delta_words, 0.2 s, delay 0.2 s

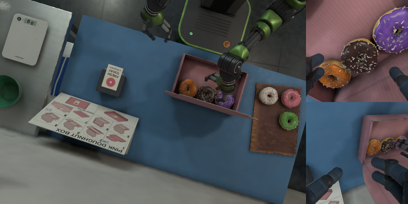R 30 1145 317, 28 83 -48, 93 -37 -10, 43, tips 0 -30 145, 12 29 147, -12 29 146. L 294 1278 104, -20 98 -10, 44 0 -90, 98, tips 0 58 145, 12 -57 146, -12 -57 147. Base. Camera 1377, 0 100 3, 100 0 0

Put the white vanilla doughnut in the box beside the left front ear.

R right 0 tipaway 0 open 1t500500500i500500500m500500500 L right 132 down 7 near 9 tipaway 2 ccw 1 tipright 4 open 2t500501500i500499500m500499500 B500500500
